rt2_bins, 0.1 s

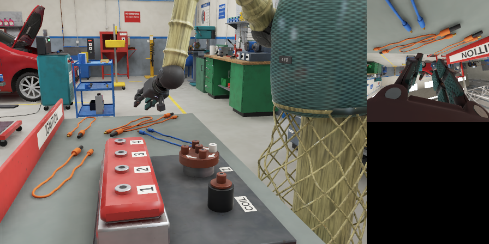R 667 -275 142, 9 -86 -50, 94 -10 33, 34. Base. Camera 1167 868 384, -50 -83 -25, -86 51 0

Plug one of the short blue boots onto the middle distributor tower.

0 127 127 125 121 136 138 177 128 128 128
